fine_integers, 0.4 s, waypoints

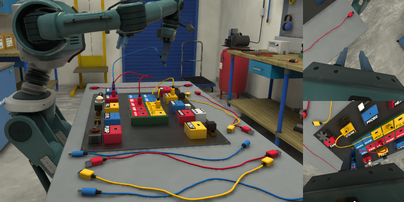R 488 -92 196, -15 4 -99, -32 -95 1, 13. L 329 400 201, -34 -26 -90, -62 78 1, 36. Base. Camera 274 -1201 336, 14 95 -27, 99 -14 0
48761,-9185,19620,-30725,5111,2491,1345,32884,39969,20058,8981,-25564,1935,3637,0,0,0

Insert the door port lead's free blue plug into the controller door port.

44372,-15127,14117,-29322,6473,6716,0,32866,39957,20080,8981,-25570,1926,3637,-11,-1,-1
